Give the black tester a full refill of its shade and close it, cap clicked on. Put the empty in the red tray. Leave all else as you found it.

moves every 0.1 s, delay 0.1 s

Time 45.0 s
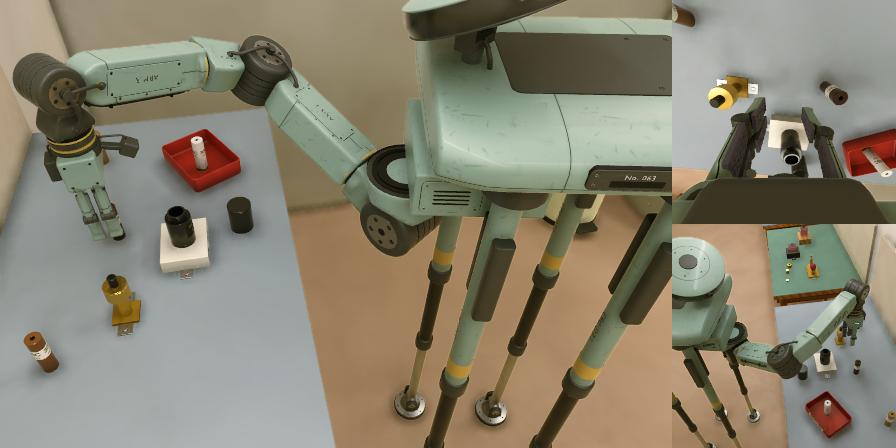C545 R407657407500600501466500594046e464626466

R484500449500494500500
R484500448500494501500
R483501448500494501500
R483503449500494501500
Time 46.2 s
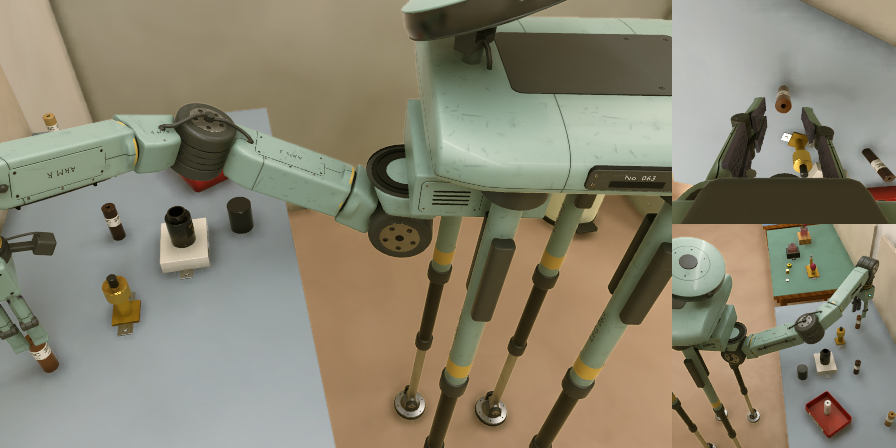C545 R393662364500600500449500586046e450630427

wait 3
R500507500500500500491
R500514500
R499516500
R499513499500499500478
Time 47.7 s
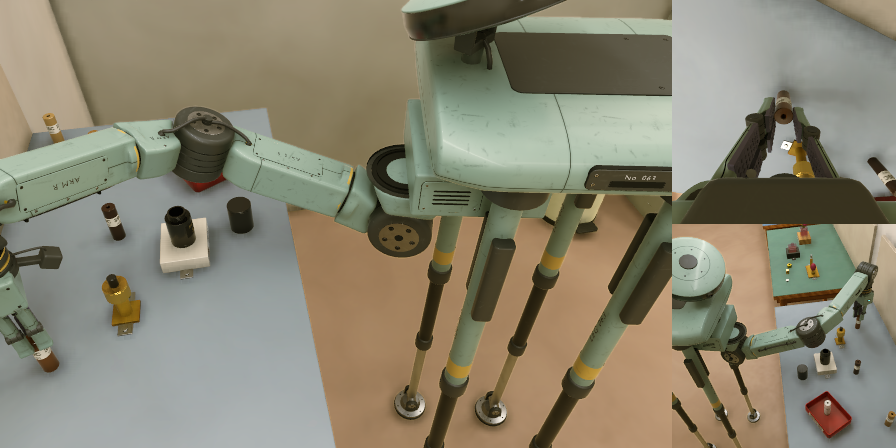C545 R392667363500600500449500586022e449632428

R505459507
R511453516
R517455526
R523463535
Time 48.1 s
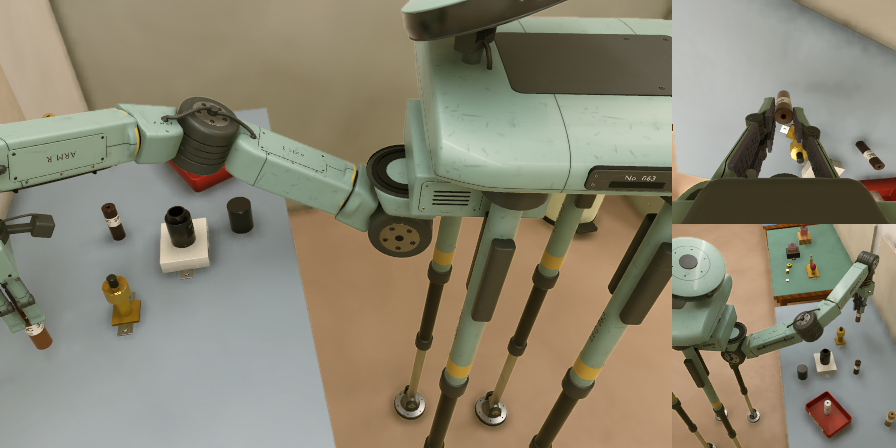C545 R396651368500600500448500586022e453623430

R527474541
R530484546e519488551
R531490549e522491554
R532496549
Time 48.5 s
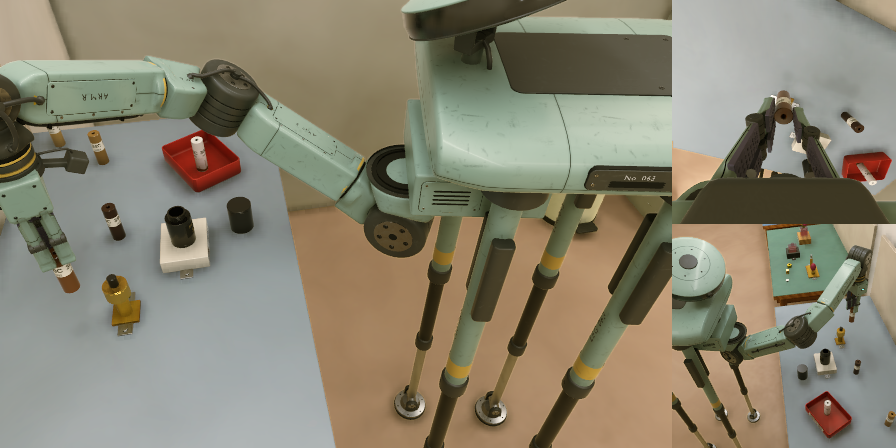C545 R407640386499600500448499586022e461618451

R533500550
R532501549
R532501549
R531502547
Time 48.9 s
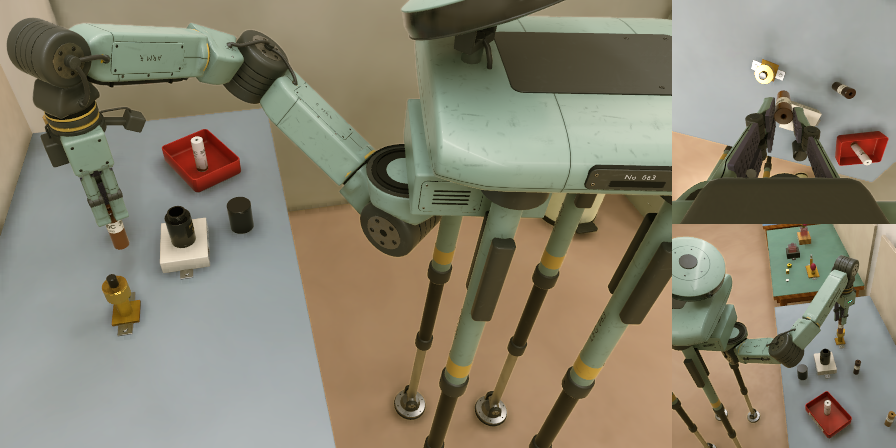C545 R419640404499600500448499586022e470619468

R529503544e530508538
R523504535e526507529
R516505524e518506520
R508505513
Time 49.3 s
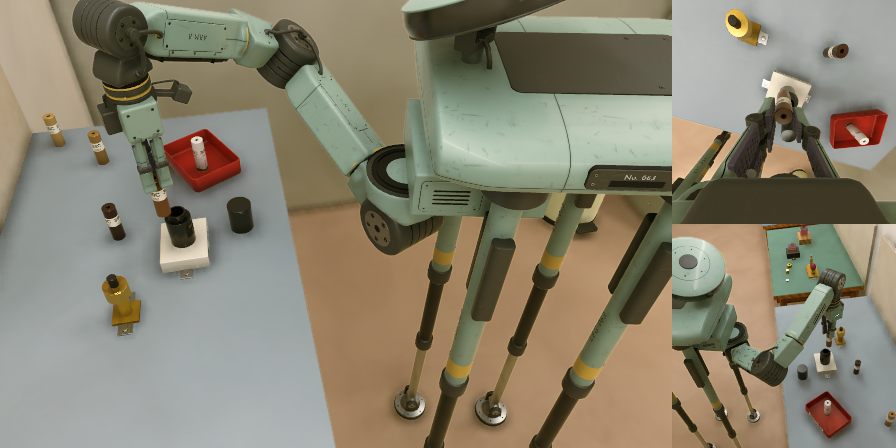C545 R431641422499600500449500586022e482622484

R503503506
hold
hold
hold
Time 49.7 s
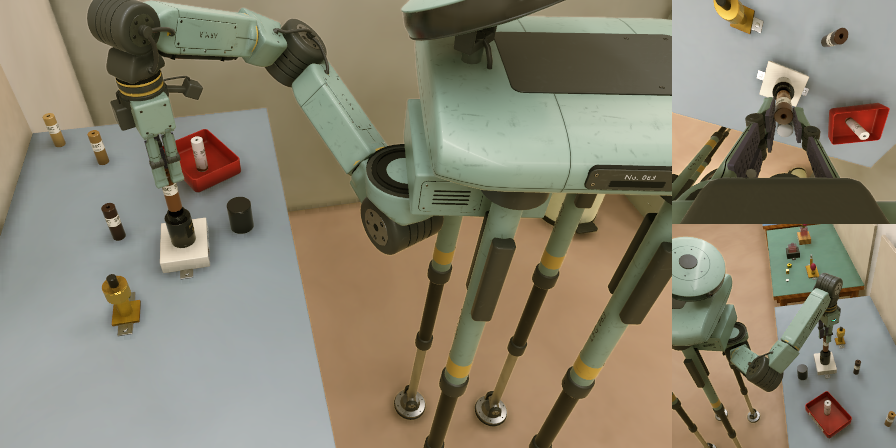C545 R433642425500600500448500586022e484623487

R500502499
R500505499500501500500
R500508500
R500509500
R500506500
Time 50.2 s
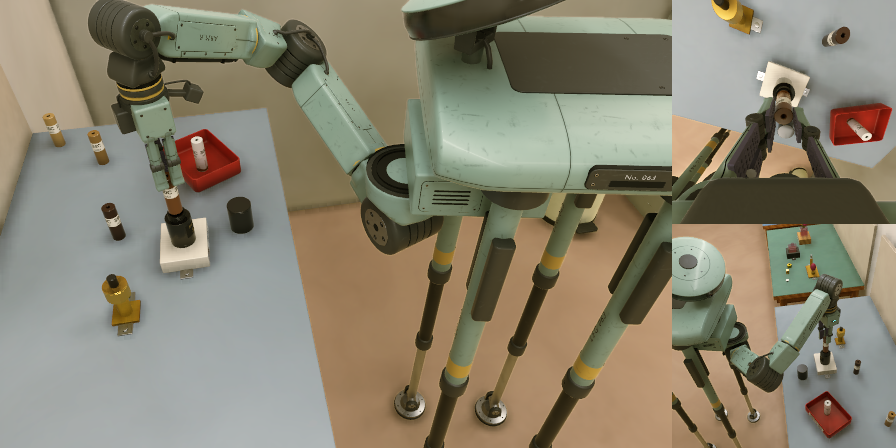C545 R434644425500600500449500586022e484625487

hold
hold
R500513500
R500526500
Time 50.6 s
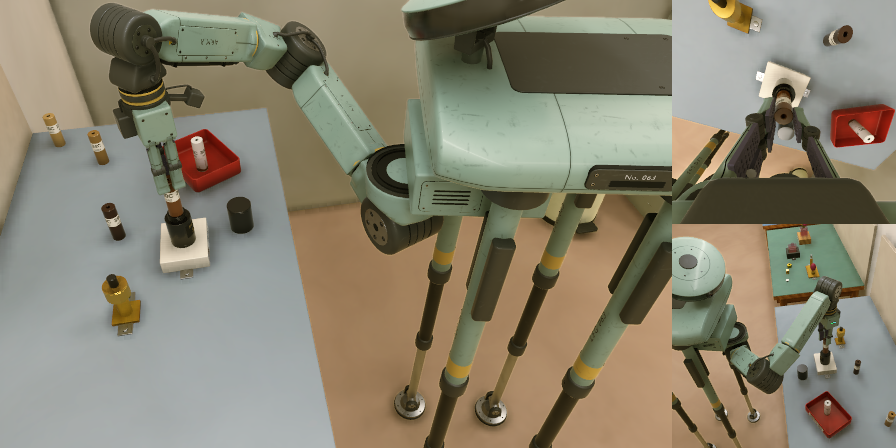C545 R434646425500600500449500586022e484626488

R499532500
R500529500e502513508
R500522500e503509507
R500514500
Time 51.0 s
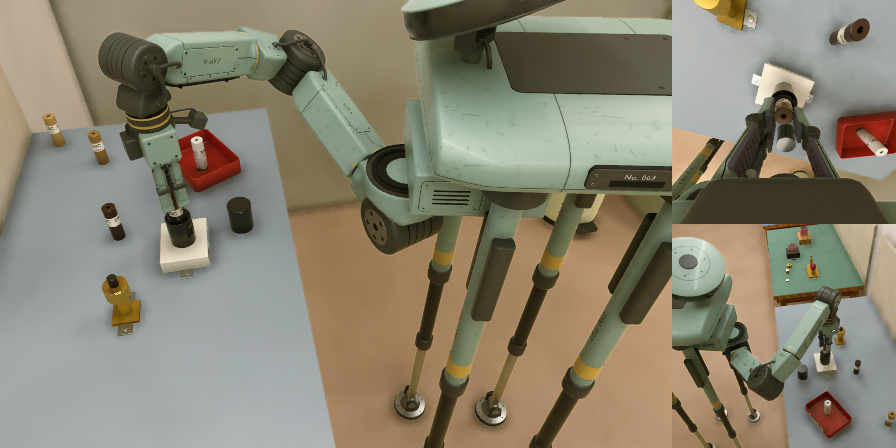C545 R433658425500600500449500586022e484632491

R500506500
hold
hold
R500502500500500500516
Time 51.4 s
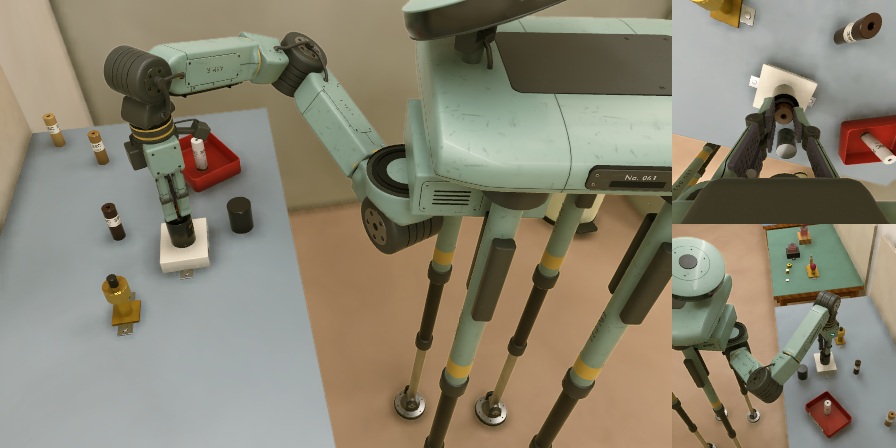C545 R433660425500600500449500586022e484632492

hold
hold
hold
hold
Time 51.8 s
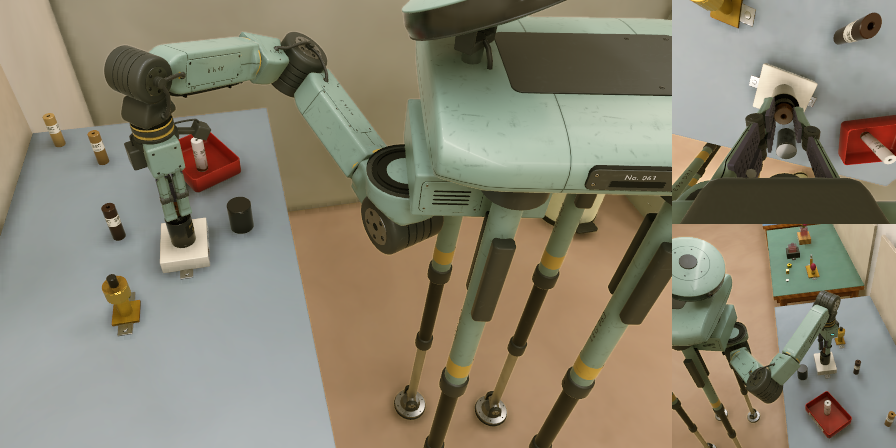C545 R433661425500600500449500586024e484632492

hold
hold
hold
R500495500
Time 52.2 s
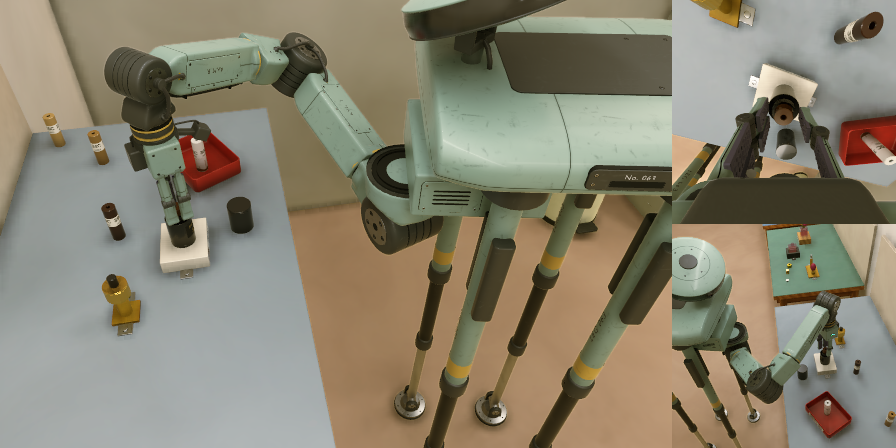C545 R433661425500600500449500586039e484632492

R500487500
R496483491500500500513
R488485476
R481492461
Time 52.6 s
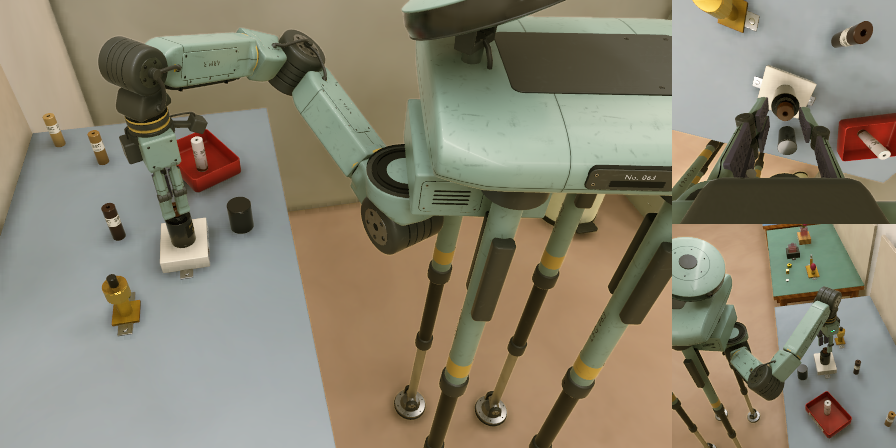C545 R431655420500600500449500586044e481629487

R477498454
R476502452e471490462
R477504452e473492461
R478509454e475498463
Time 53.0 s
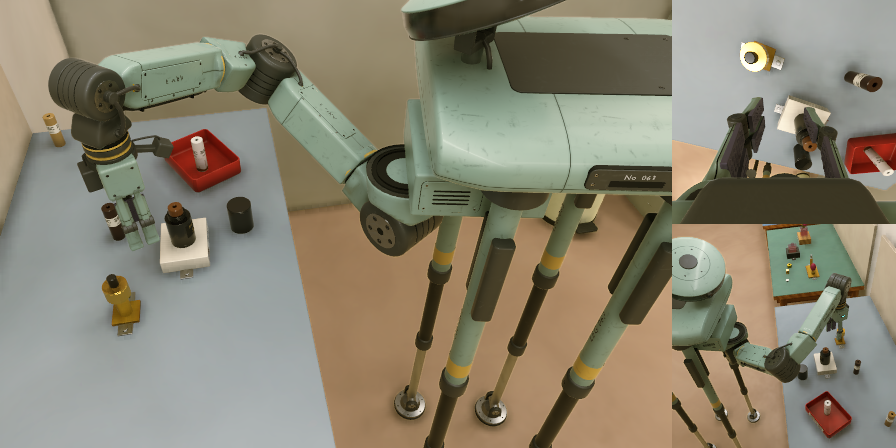C545 R423655403501600500449500586052e471625476

R480515459e478503468
R485522470
R492529486
R498530497
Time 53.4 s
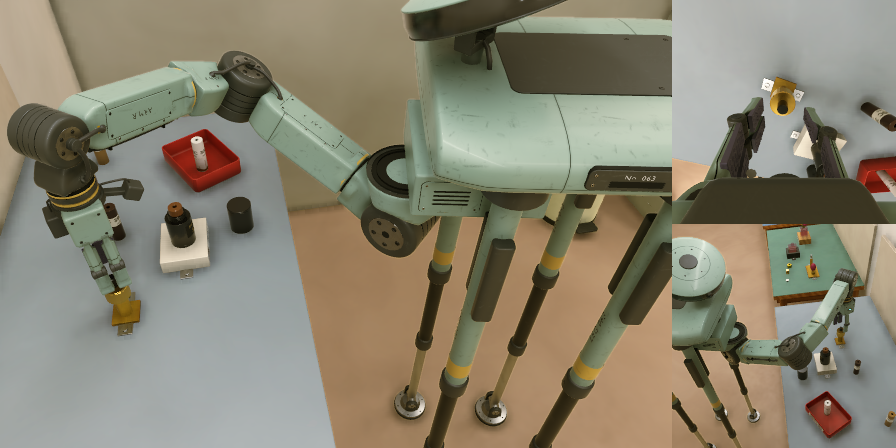C545 R415662388500600501449500586052e461626462

R500526501
R500517500499500500475
R500510501
R500504500
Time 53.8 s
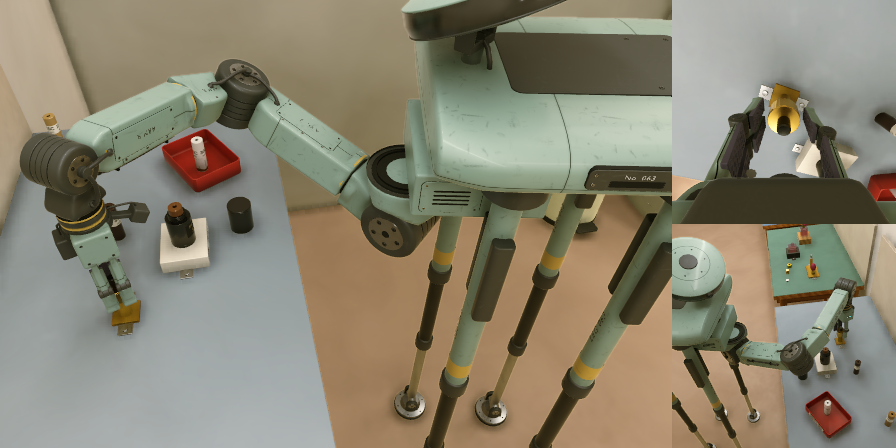C545 R415672388500600500449500586044e460631464

R500501500
hold
hold
hold
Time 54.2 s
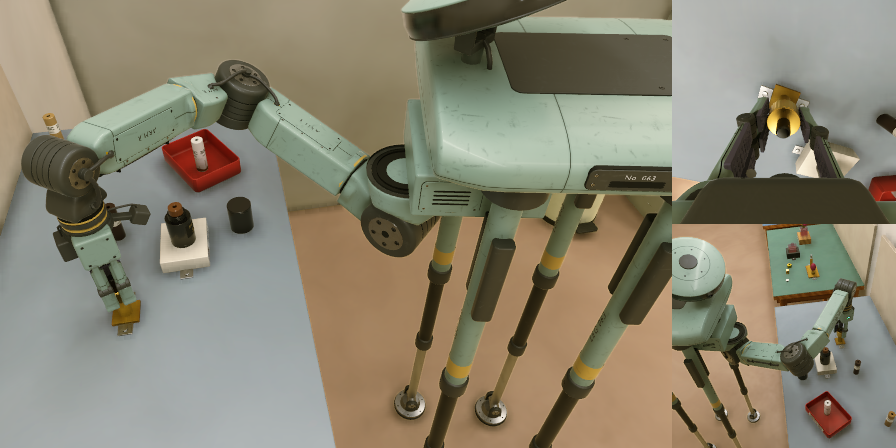C545 R415672388500600500449500586037e460632464

hold
R500487500
R500473500
R500462500
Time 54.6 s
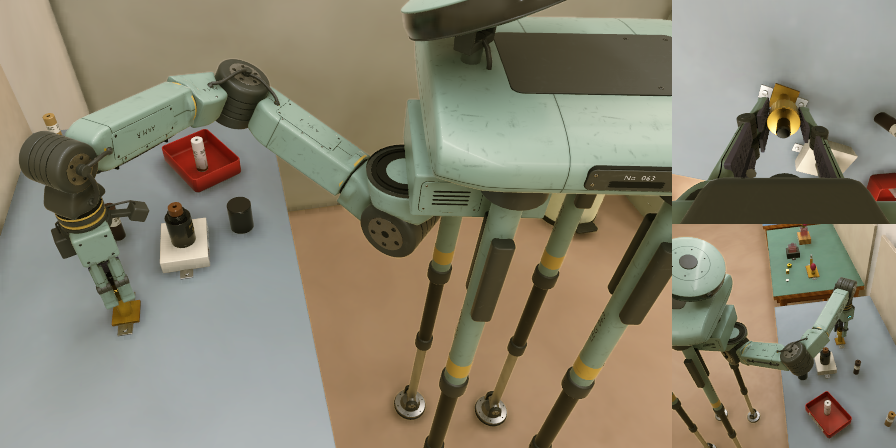C545 R415667388500600500449500586037e460629463

R501460502
R506464511501498500500
R512470523501496500500
R517477534500496500500e521491525
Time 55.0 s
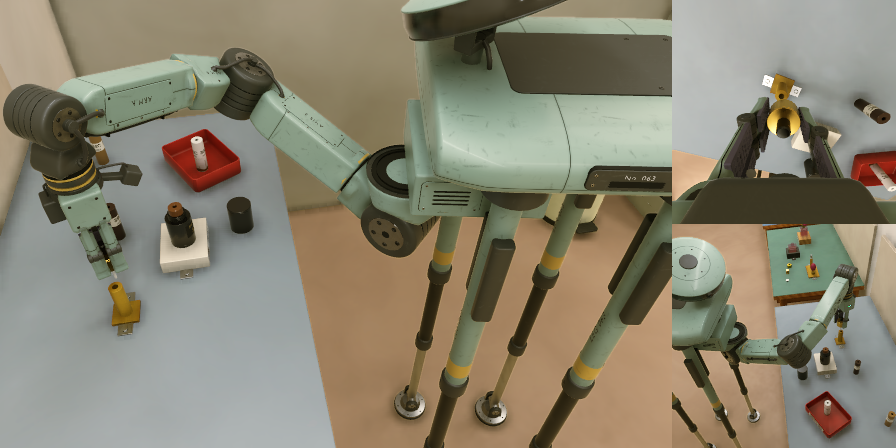C545 R418652393500600500447500585037e464623463

R520484541500497500500
R521490544500497500500
R522492545500496499500
R521494544500496499500
